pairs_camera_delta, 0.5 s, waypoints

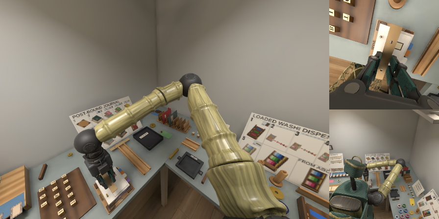R -261 320 501, 5 89 45, 65 -37 66, 23. Base. Head -29 30. Camera 635, 0 -87 -50

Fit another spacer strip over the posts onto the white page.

position x=-19 y=+33 z=-6 rotation rx=-0.1 ry=+0.4 rz=+0.3 grip=-5 | base forward=+0 left=+0 turn_left=+0.0
